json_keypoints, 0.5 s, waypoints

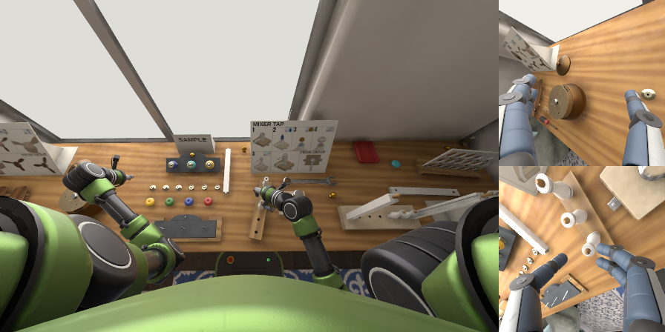R 390 -56 143, 19 22 -96, -64 -71 -29, 42, tips 0 -30 145, 12 29 146, -12 28 146. L 482 590 225, 46 63 -63, 7 -73 -68, 126, tips 0 75 145, 12 -74 147, -12 -74 147. Base. Head 0 60. Camera 149 1 910, 47 0 -88, 0 -100 0
{"right": {"points": [367.1, -82.2, 258.2, 410.1, -34.5, 152.2, 370.3, -78.2, 134.4], "thumb": [0.0, -30.1, 145.3], "index": [11.5, 28.9, 146.4], "middle": [-11.5, 28.5, 146.1]}, "left": {"points": [426.8, 515.4, 300.8, 486.5, 536.8, 175.4, 476.5, 644.1, 274.2], "thumb": [0.0, 75.2, 145.4], "index": [11.5, -74.1, 146.5], "middle": [-11.5, -74.1, 146.5]}, "base": [0.0, 0.0, 0.000], "head": [0.002, 1.048]}

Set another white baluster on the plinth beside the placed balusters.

{"right": {"points": [366.1, -82.1, 172.7, 409.0, -34.4, 66.7, 369.4, -78.0, 48.9], "thumb": [0.0, -30.2, 145.4], "index": [11.5, 29.0, 146.3], "middle": [-11.5, 27.9, 146.1]}, "left": {"points": [426.8, 515.2, 300.7, 486.6, 536.8, 175.4, 476.5, 643.9, 274.3]}}
